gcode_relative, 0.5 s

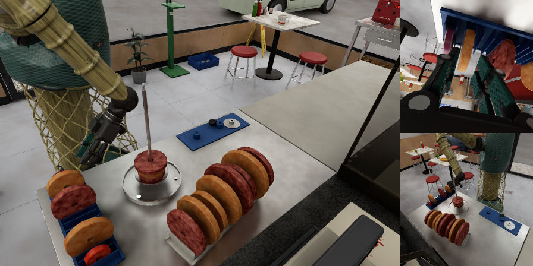R 506 -445 145, -30 -62 -72, 88 -47 5, 32. Camera 1089 -872 744, -31 73 -60, 90 42 5

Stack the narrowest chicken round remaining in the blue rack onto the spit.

G91 G1 X-7.9 Y-16.6 Z-13.0 A1.3 B2.0 C0.6 S32.1
